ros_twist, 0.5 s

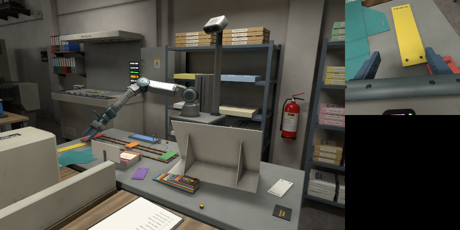R 711 -394 58, 78 -15 -60, -19 -98 1, 82. Base. Camera 1502 927 539, -77 -59 -23, -61 79 1

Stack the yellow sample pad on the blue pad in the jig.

twist: {linear: {x: 0.024, y: -0.045, z: -0.030}, angular: {x: -0.01, y: 0.02, z: 0.22}}
gripper: {position: 0.082}
cmd_vel: {linear: {x: 0.000, y: 0.000}, angular: {z: 0.000}}
